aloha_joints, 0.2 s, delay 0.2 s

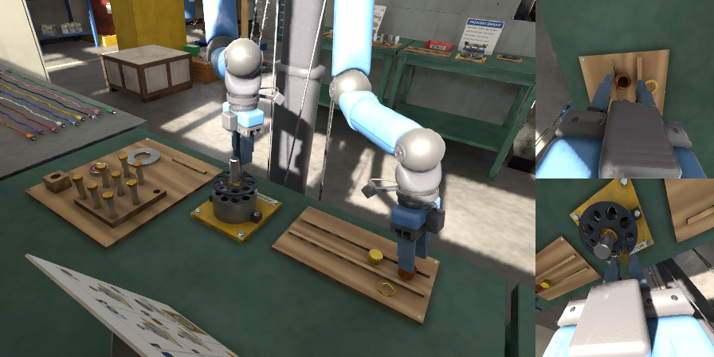R joints -47 24 85 0 -108 65, 414 146 134, 0 0 -100, -31 -95 0, 21. L joints 43 12 85 -8 -85 33, 411 564 51, 6 25 -97, 97 -25 0, 44. Torso joints 807. Base. Camera 956 550 516, -71 -43 -55, -55 83 5
[0.746, 0.212, 1.481, -0.139, -1.477, 0.570, 0.47, -0.825, 0.410, 1.475, 0.000, -1.881, 1.140, 0.22, 0.807, 0.000, 0.000, 0.000]

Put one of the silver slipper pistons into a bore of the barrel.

[0.746, 0.212, 1.481, -0.139, -1.478, 0.570, 0.48, -0.825, 0.391, 1.397, -0.001, -1.783, 1.140, 0.00, 0.807, 0.000, 0.000, 0.000]
